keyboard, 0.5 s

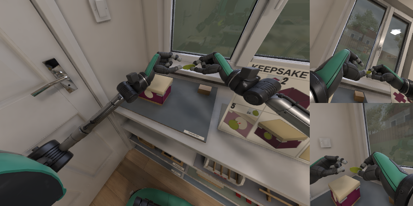R 143 209 393, -77 41 50, 19 -60 78, 0, tips 15 42 124, 17 53 125, 6 45 63, -10 42 56, -22 42 51. L 79 184 384, 98 13 13, 2 62 -78, 5, tips 15 -32 125, 16 -61 125, 6 -44 75, -10 -40 66, -21 -39 60. Base. Camera 457, -4 72 69, 100 6 0

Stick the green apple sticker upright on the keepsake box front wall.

L> d9 r3 s5 q11 j15
